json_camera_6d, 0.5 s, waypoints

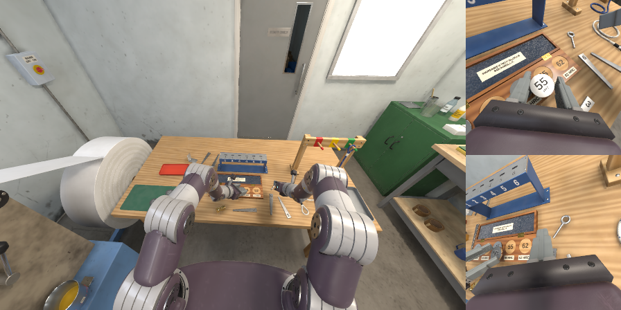R 254 168 918, -22 -4 97, 96 15 22, 0. L 53 207 940, 61 8 79, 65 53 -55, 49. Base. Camera 1706, 0 -73 -69
{"right": {"position": [0.254, 0.168, 0.918], "rotation": [0.151, -0.988, -0.006, 0.964, 0.146, 0.223], "gripper": 0.000}, "left": {"position": [0.053, 0.207, 0.940], "rotation": [0.460, -0.847, -0.266, 0.649, 0.525, -0.550], "gripper": 0.049}, "base": [0.000, 0.000, 0.000]}

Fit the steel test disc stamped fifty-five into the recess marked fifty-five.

{"right": {"position": [0.253, 0.167, 0.917], "rotation": [0.151, -0.989, -0.006, 0.964, 0.146, 0.222], "gripper": 0.000}, "left": {"position": [0.059, 0.209, 0.943], "rotation": [0.460, -0.847, -0.268, 0.645, 0.526, -0.555], "gripper": 0.039}, "base": [0.000, 0.000, -0.001]}
